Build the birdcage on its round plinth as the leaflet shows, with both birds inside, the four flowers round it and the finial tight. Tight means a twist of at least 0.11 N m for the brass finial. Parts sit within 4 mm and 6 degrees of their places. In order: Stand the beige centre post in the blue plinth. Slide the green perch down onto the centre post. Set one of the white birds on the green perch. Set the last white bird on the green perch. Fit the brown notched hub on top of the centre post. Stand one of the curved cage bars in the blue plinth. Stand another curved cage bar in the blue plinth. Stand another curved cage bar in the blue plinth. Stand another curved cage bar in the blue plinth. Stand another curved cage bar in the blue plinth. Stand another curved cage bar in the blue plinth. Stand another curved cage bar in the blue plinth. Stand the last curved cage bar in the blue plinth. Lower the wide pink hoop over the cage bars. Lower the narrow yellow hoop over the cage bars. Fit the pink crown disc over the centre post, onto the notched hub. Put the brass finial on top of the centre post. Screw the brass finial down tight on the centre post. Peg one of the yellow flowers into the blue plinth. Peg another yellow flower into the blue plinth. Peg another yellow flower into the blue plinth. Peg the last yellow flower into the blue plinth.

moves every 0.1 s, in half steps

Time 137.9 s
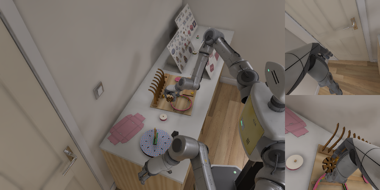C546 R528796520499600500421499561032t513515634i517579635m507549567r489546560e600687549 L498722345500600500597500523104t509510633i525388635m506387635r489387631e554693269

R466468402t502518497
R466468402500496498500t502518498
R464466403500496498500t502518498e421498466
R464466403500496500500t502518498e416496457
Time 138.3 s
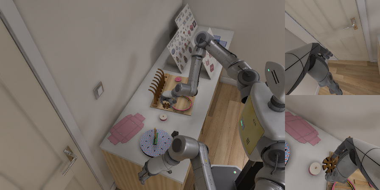C546 R519788496500600500419500558033t513515634i517579635m507549567r489546560e585688543 L498722345500600500597500523104t509510633i525388635m506387635r489387631e554693269

R464468403500496500500t502519497e418498453
R466468402500496500500t502519497e420494448
R464466403500496500500t502519497
R464468405500496500500t502518498
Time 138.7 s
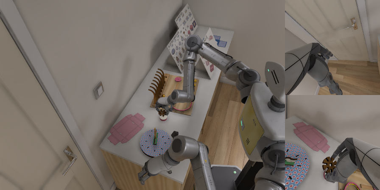C546 R512782477500600500417500556032t513515634i517579635m507549567r489546560e567687532 L498722345500600500597500523104t509510633i525388635m506387635r489387631e554692269

R464470405500494500500t502518498e428494434
R466470404t502518497e430486427
R469470410500496500500t502519497
R471472418t502519497
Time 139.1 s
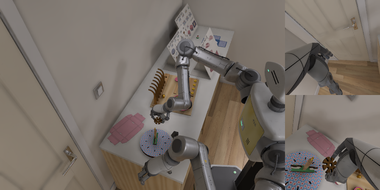C546 R503775454501600500415500553032t513516634i517580635m507549567r489546560e553684518 L498722345500600500597500523104t509510633i525388635m506387635r489387631e554692269

R476478432500498502500t502518498
R481486445
R487492461e477498466
R492498475e484498475
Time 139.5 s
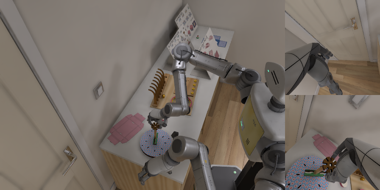C546 R499772443500600500415500553033t513515634i517579635m507549567r489546560e545684507 L498723345500600500597500523104t509510633i525388635m506387635r489387631e554693269

R497500488e491500487
hold
hold
hold
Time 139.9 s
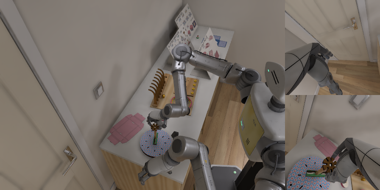C546 R498773442500600500415500553033t513515634i517579635m507549567r489546560e544684505 L498722345500600500597500523104t509510633i525388635m506387635r489387631e554692269

hold
hold
R502498504
R502500506
hold
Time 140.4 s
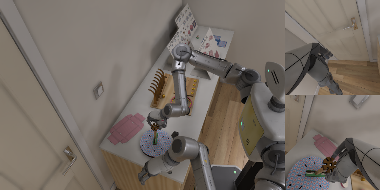C546 R498773442500600500415500553033t513515634i517579635m507549567r489546560e544684506 L498722345500600500597500523104t509510633i525388635m506387635r489387631e554692269

R502498502
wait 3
R502500500
R502500500498500500500
hold
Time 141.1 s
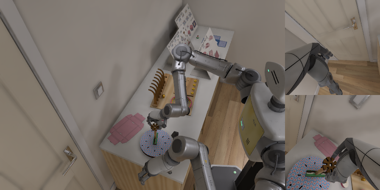C546 R498773442500600500415500553033t513515634i517579635m507549567r489546560e544684506 L498722345500600500597500523104t509510633i525388635m506387635r489387631e554692269

R504502502
R504506502
R502506502
R500504500
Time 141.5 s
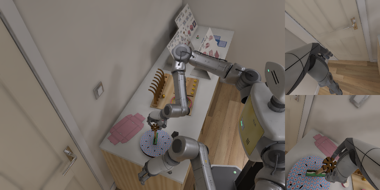C546 R498774442500600500415500553033t513515634i517579635m507549567r489546560e544685506 L498722345500600500597500523104t509510633i525388635m506387635r489387631e554692269

R502502500
hold
hold
hold
R502500502
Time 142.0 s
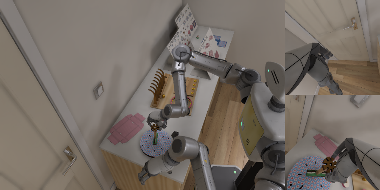C546 R498775442500600500415500553033t513515634i517579635m507549567r489546560e544685506 L498722345500600500597500523104t509510633i525388635m506387635r489387631e554692269

R502502500
R502508500
R502512502
R504512502
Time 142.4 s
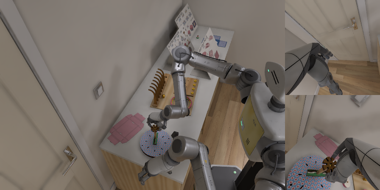C546 R498777442500600500415500553033t513515634i517579635m507549567r489546560e544687506 L498722345500600500597500523104t509510633i525388635m506387635r489387631e554692269

R504508502
R502506502
R502504500
hold
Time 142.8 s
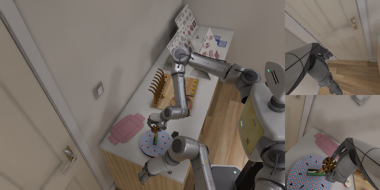C546 R498778442500600500415500553033t513515634i517579635m507549567r489546560e544688506 L498722345500600500597500523104t509510633i525388635m506387635r489387631e554692269

hold
hold
R502504502
R502510502
hold
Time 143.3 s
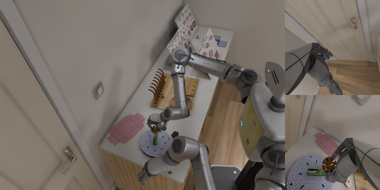C546 R498780442500600500415500553033t513515634i517579635m507549567r489546560e543689506 L498722345500600500597500523104t509510633i525388635m506387635r489387631e554692269

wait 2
Rt503514499i501487498
Rt501505500i500496500
Rt500499500i500501500
hold
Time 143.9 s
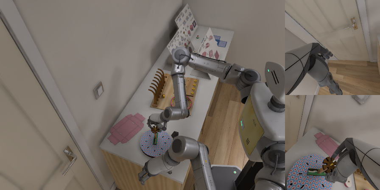C546 R498780442500600500415500553034t513515634i516581636m507549567r489546560e543690506 L498722345500600500597500523104t509510633i525388635m506387635r489387631e554692269

Rt500499500
Rt500499500i500501500
Rt499497500i500503500
Rt499494500i500509500m500499504r500499503
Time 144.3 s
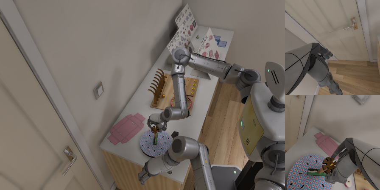C546 R498780442500600500415500553037t512512634i516582636m507549567r489546560e543690506 L498722345500600500597500523104t509510633i525388635m506387635r489387631e554692269

Rt499496500m500498507r500499506
Rt500499500m500498508
Rt501502500m500499508r500499506
R502492502r501499505
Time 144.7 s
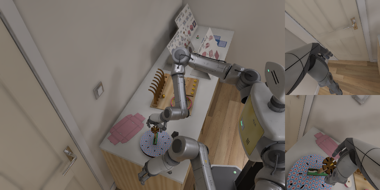C546 R498780442500600499415500553043t512509634i516590635m507546576r489545567e543690506 L498722345500600500597500523104t509510633i525388635m506387635r489387631e554692269

R502486504m500501504r501498504
R503484514
R507484532e516482521
R509486559r500500501
